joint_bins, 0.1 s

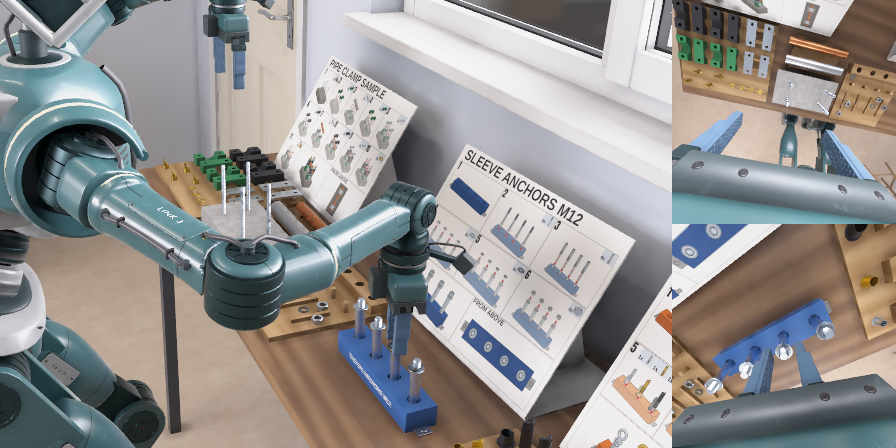R joints 70 67 -71 97 -98 91 -136, 453 -382 860, -1 0 -100, -26 -97 0, 31. L joints 116 55 -87 106 -69 108 -125, 402 253 1089, 0 0 -100, 0 -100 0, 110. Torso joints 336. Base. Camera -84 -1330 1547, 38 82 -42, 92 -40 4

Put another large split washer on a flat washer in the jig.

132 128 128 128 130 131 128 71 128 128 128 128 128 128 128 255 129 128 128 128
